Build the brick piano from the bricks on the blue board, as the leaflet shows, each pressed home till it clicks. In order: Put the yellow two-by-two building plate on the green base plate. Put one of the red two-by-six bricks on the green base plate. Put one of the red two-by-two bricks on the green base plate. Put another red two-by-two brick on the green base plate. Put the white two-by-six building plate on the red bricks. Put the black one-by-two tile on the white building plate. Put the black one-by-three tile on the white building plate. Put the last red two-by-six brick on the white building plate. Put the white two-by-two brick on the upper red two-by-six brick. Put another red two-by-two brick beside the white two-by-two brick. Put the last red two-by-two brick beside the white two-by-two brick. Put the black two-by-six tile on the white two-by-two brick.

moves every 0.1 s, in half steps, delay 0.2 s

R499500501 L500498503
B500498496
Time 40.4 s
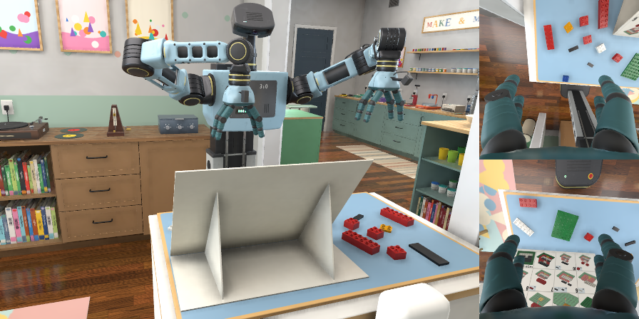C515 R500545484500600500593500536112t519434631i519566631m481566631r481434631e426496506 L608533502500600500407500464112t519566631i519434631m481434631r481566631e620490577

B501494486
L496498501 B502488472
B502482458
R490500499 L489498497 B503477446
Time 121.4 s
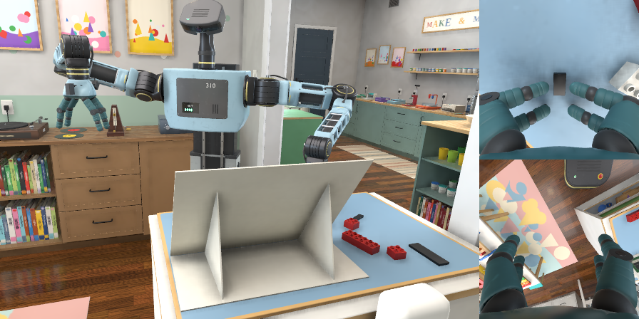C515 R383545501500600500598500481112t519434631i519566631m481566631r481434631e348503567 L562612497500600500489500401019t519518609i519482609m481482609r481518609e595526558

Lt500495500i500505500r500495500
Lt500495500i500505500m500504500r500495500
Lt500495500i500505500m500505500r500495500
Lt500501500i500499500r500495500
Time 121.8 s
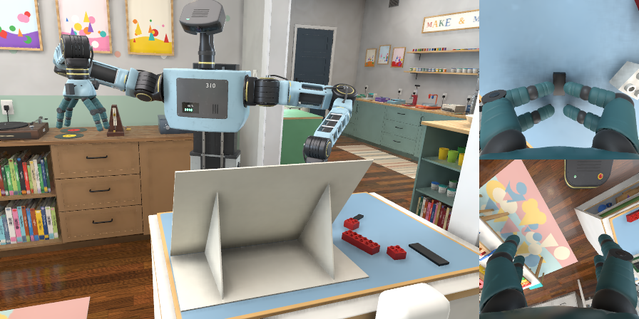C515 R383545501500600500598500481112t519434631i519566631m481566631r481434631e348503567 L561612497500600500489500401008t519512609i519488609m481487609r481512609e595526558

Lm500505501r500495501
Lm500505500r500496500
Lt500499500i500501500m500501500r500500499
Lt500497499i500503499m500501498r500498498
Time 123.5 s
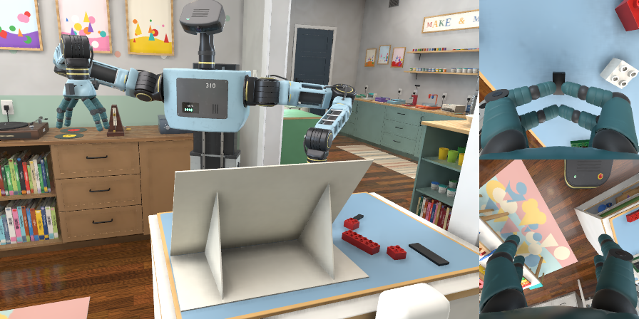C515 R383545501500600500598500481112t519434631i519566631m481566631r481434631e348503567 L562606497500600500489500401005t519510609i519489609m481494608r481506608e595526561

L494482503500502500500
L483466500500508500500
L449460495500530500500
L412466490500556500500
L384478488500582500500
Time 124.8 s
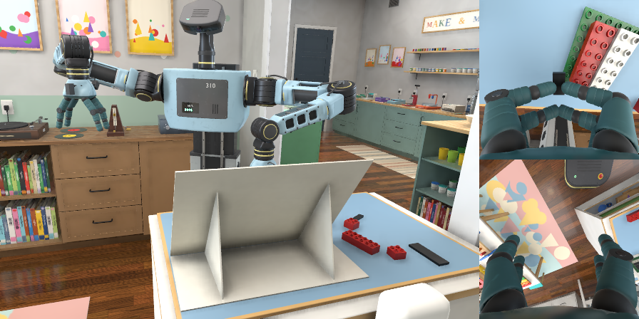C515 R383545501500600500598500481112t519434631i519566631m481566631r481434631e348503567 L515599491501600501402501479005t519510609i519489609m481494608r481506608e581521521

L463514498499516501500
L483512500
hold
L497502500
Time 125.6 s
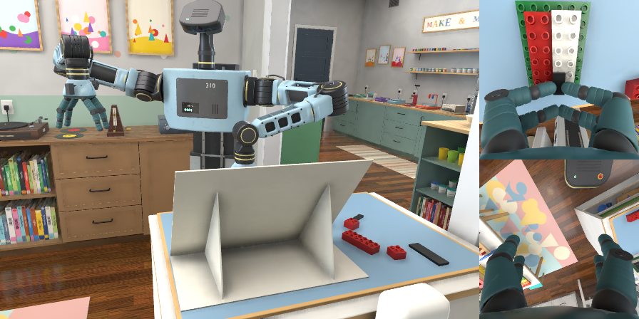C515 R383545501500600500598500481112t519434631i519566631m481566631r481434631e347503567 L506601489501600500400501494005t519510609i519489609m481494608r481506608e574521513

L501504501
L503506500500502500500
L503508500
L501508501
hold
L500504503
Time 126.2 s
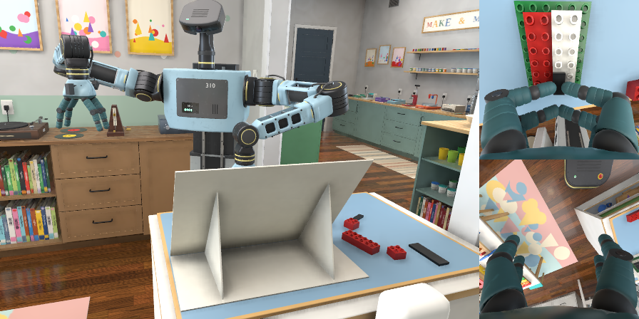C515 R383545501500600500598500481112t519434631i519566631m481566631r481434631e347503567 L506602489501600500400501495005t519510609i519489609m481494608r481506608e573522513

hold
hold
L501498501
L501494501
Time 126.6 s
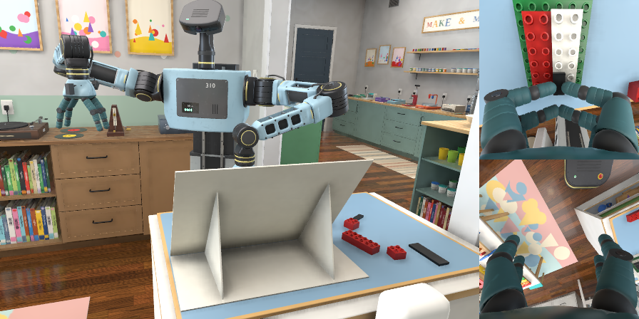C515 R383545501500600500598500481112t519434631i519566631m481566631r481434631e347503567 L506603489501600500400501495005t519510609i519489608m481494608r481506608e573522513

L503494503
L501496504499502501500
L501500504i500506497
L501506501
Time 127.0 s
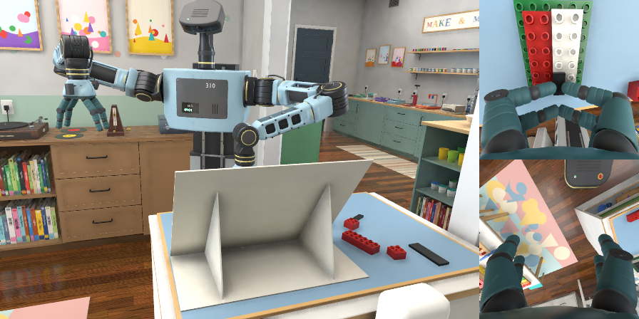C515 R383545501500600500598500481112t519434631i519566631m481566631r481434631e347503567 L506602489501600500400501495005t519511609i519489608m481494608r481506608e574522513

L501512501
L501516501
L501518501
L501516501
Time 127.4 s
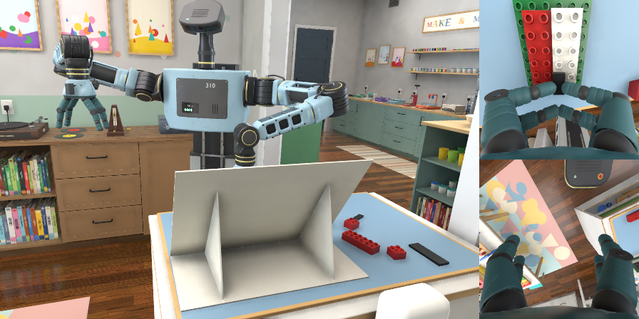C515 R383545501500600500598500481112t519434631i519566631m481566631r481434631e347503567 L506603489500600499400500496005t519510609i519489609m481494608r481506608e574522513

hold
hold
L501506501
L501500501
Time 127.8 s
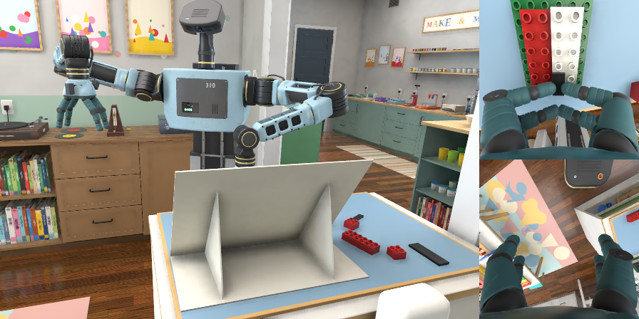C515 R383545501500600500598500481112t519434631i519566631m481566631r481434631e348503567 L506604489500600499400500496006t519510607i519488607m481494608r481506608e574522513

L501498501503500500500
hold
hold
hold
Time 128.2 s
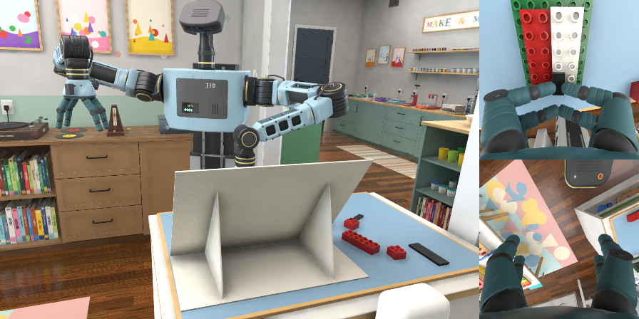C515 R383545501500600500598500481112t519434631i519566631m481566631r481434631e348503567 L506604489500600500400500496005t519510608i519489608m481494608r481506608e574522513

L501498501t500498499i500503499m500502499r500498499
L501496501t500500499i500500499m500500501r500500501
L501494501t500502500i500498500m500498500r500502500
L503490503t500505500i500495500m500496500r500504500
L517484503500496500500t500510500i500490500m500488499r500513499e513490510
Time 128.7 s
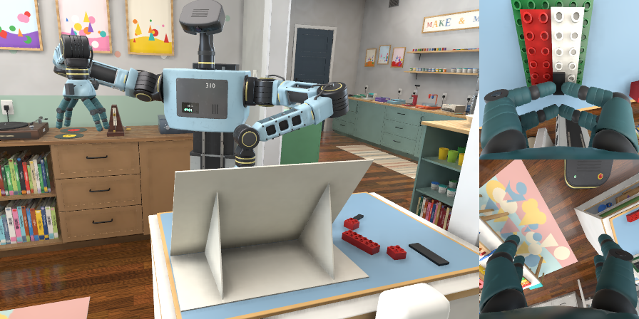C515 R383545501500600500598500481112t519434631i519566631m481566631r481434631e348503567 L506604489500600500400500496006t519511608i519488608m481492609r481507609e574522514

Re501496499 L538478501500488500500t500508500i500493500m500488500e527488526
L576480499500464500500r500509500
L610488498500438500500
L634494497500412500500
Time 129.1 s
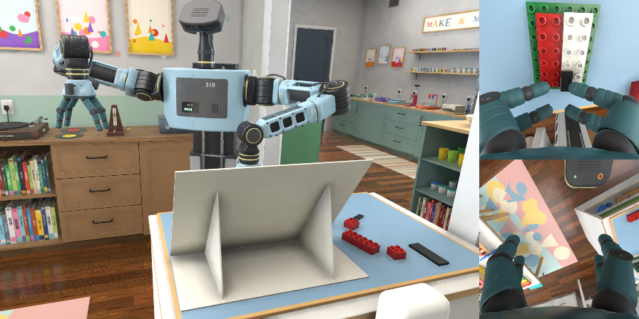C515 R383545501500600500598500481112t519434631i519566631m481566631r481434631e348502567 L512600489500600500401500488024t519520609i519480609m481481609r481518608e579521519

L644498498501394499500r500501500
L643500496501382499500
L637500497501378499500
L631500497501378499500
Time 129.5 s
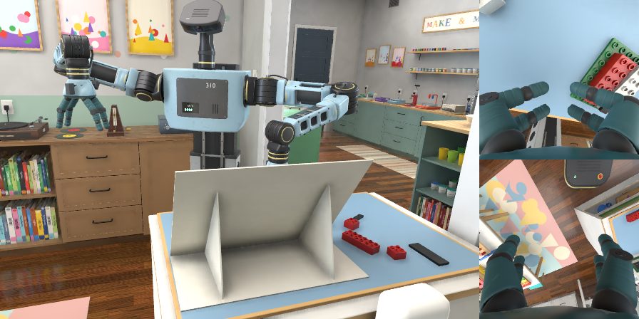C515 R384545501500600500598500481112t519434631i519566631m481566631r481434631e348502567 L536600489499600500425499434024t519520609i519480609m481480609r481520609e591523538

L631500497501378499500
L633500498500376497500e511512569
L637500497500376497500e508514558
L640500497500382497500e505512547
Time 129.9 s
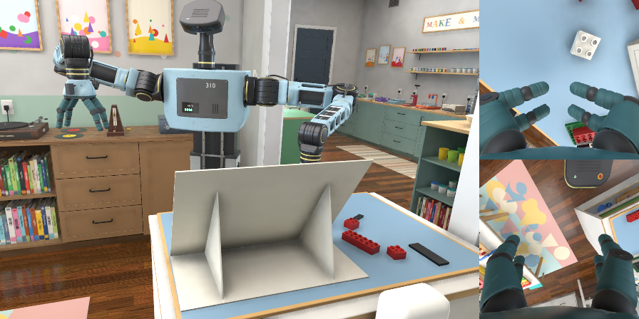C515 R383545501500600500598500481112t519434631i519566631m481566631r481434631e348502567 L560600488499600500491500400024t519520609i519480609m481480609r481520609e595525553

L641502498501390499500e502508533
L630504498501410499500e500508520
L610506498500432497500e500504508
L579512499500460497500
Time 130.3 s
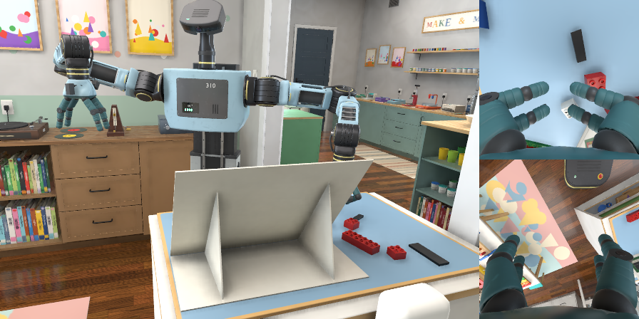C515 R384545501500600500598500481112t519434631i519566631m481566631r481434631e348502567 L584600487498600500555501416024t519520609i519480609m481480609r481520609e595527561

L550516501
L524512501500494497500
hold
hold
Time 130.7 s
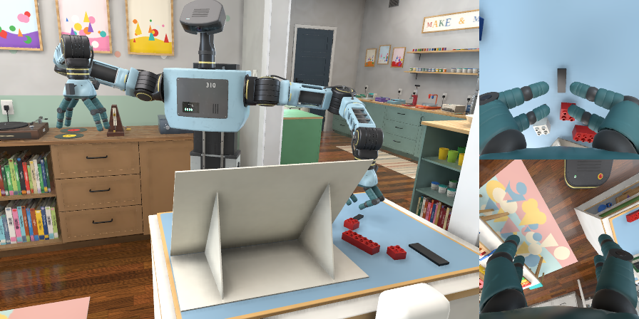C515 R384545501500600500598500481112t519434631i519566631m481566631r481434631e348502567 L595603487499600501569501428024t519520609i519480609m481480609r481520609e595527561

L499498501499500499500
hold
L499500501
L500512500
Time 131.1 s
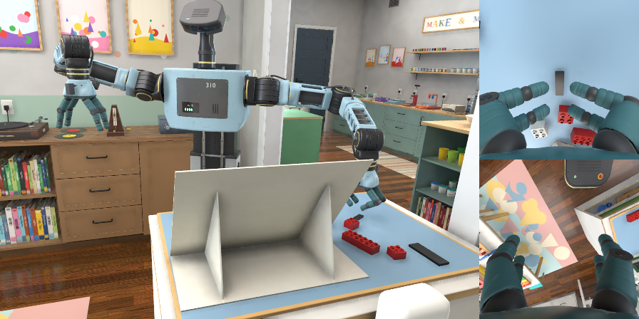C515 R384545501500600500598500481112t519434631i519566631m481566631r481434631e348502567 L595603487500600500569500428024t519520609i519480609m481480609r481520609e595527561

L500524500
L500534500
L500538500
L501534501
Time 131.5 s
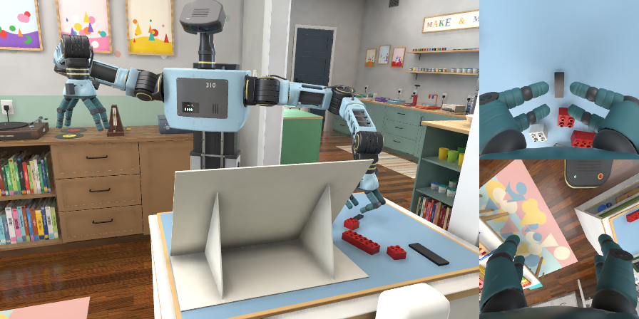C515 R384545501500600500598500481112t519434631i519566631m481566631r481434631e348502567 L595607487500600500569500428024t519520609i519480609m481480609r481520609e595526559

L500526503
L500514503
hold
L499500501
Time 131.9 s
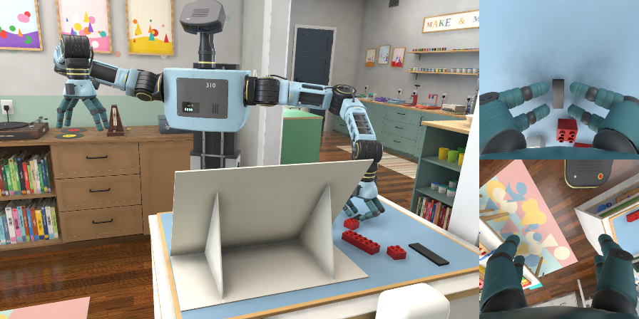C515 R384545501500600500598500481112t519434631i519566631m481566631r481434631e348502567 L595612487500600500569500428024t519520609i519480609m481480609r481520609e595526557

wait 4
L497498503
hold
hold
L499498501
hold
hold
Lt500496500i500505500m500505500r500495500
hold
Lt500496500
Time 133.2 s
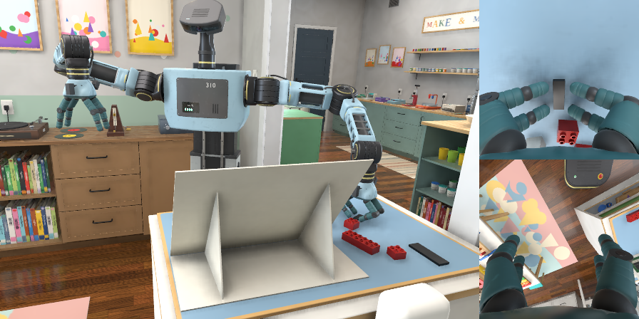C515 R384545501500600500598500481112t519434631i519566631m481566631r481434631e348502567 L595612486500600500569500428024t519520609i519480609m481480609r481520609e595526557

Lt500496500i500505500m500505500r500495500
Lt500496500m500505500r500495500
Lt500496500i500504500m500505500r500495500
Lt500496500i500504500m500505500r500495500
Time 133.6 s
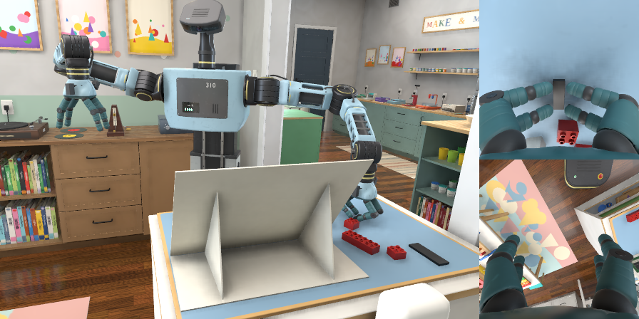C515 R384545501500600500598500481112t519434631i519566631m481566631r481434631e348502567 L595612486500600500569500428012t519515609i519486609m481486609r481514609e595526557

Lt500496500i500505500m500499500r500501500
Lt500501500i500501500m500501500r500499500
Lt500499499i500502498m500503498r500497498
Lt500497498i500504497m500505497r500495497
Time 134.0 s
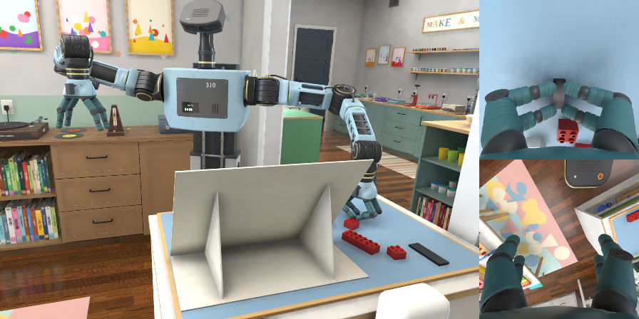C515 R383545501500600500598500481112t519434631i519566631m481566631r481434631e348502567 L595612487500600500569500428006t519511609i519489609m481488609r481511609e595526557

Lt500497498i500504497m500505497r500494497
L500498503
L500492503
L500484503
L499474501m500505496r500495496
L499470501
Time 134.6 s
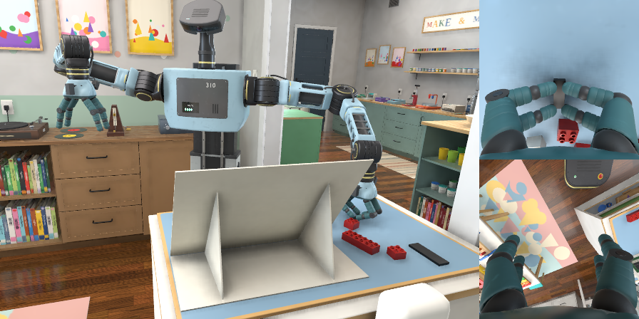C515 R384545501500600500598500481112t519434631i519566631m481566631r481434631e348502567 L595611487500600500569500428006t519511608i519489609m481489609r481511609e595526557

L500470503
L499478501
hold
hold
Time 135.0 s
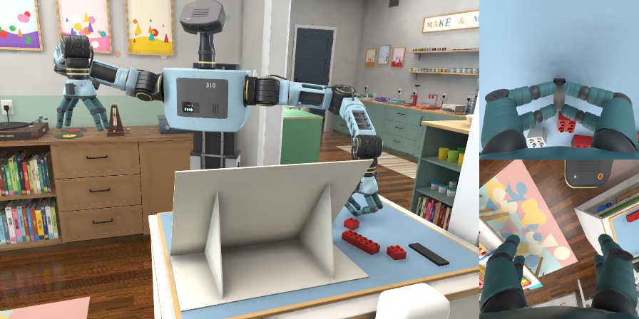C515 R384545501500600500598500481112t519434631i519566631m481566631r481434631e348502567 L595607487500600500569500428006t519511608i519489609m481489609r481511609e595526559

L500498503
L500498503
hold
L496488501500502500500
L489470500500506500500
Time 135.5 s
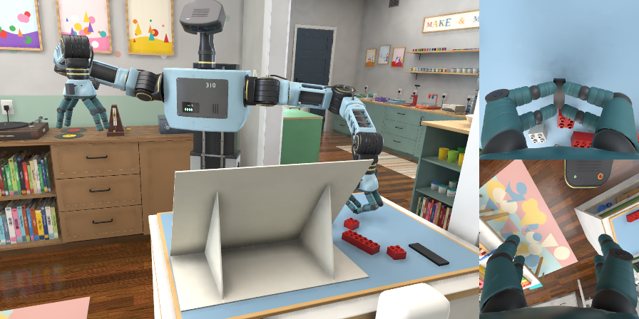C515 R384545501500600500598500481112t519434631i519566631m481566631r481434631e348502567 L595606487500600500569500428006t519511608i519489609m481489609r481511609e595526559

L460458495500520500500
L419460488500544500500e498502487
L381472482500572500500e498498470
L360484478500598500500e495494448
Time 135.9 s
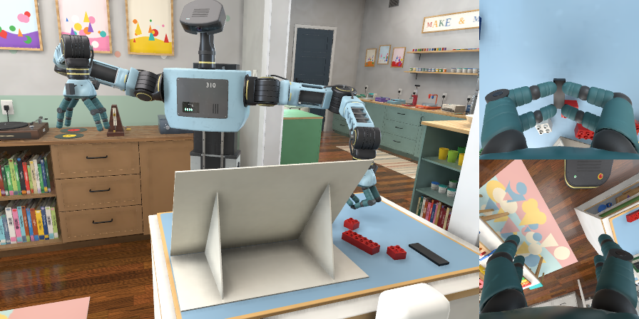C515 R384545501500600500598500481112t519434631i519566631m481566631r481434631e348502567 L589600485500600500560500420006t519511608i519489609m481489609r481511609e595526559

L353494477500614500500
L357498478501620501500
L361498479501622501500
L363498481500624503500
